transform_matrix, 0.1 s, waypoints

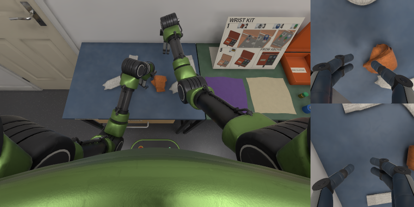R 734 -67 209, -5 0 -100, -99 11 5, 33, tips 0 -26 145, 12 25 146, -12 25 146. L 490 43 209, 4 -3 -100, 76 -64 6, 37, tips 0 27 145, 12 -26 147, -12 -26 146. Base. Head 0 69. Camera 91 8 895, 36 -1 -93, 0 -100 1
right matrix: -0.106 -0.993 -0.051 0.734 -0.994 0.106 0.003 -0.067 0.003 0.051 -0.999 0.209; gripper: 0.033; thumb: 0.000 -0.026 0.145; index: 0.012 0.025 0.146; middle: -0.012 0.025 0.146
left matrix: 0.643 0.764 0.044 0.490 0.766 -0.642 -0.034 0.043 0.002 0.055 -0.998 0.209; gripper: 0.037; thumb: 0.000 0.027 0.145; index: 0.012 -0.026 0.147; middle: -0.012 -0.026 0.146
base: 0.000 0.000 0.000
head: 0.000 1.199

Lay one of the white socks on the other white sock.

right matrix: -0.106 -0.993 -0.050 0.734 -0.994 0.106 0.010 -0.070 -0.004 0.051 -0.999 0.209; gripper: 0.034; middle: -0.012 0.026 0.146
left matrix: 0.644 0.764 0.044 0.490 0.765 -0.643 -0.030 0.040 0.005 0.053 -0.999 0.209; gripper: 0.036; middle: -0.012 -0.025 0.146
base: 0.000 -0.025 0.000
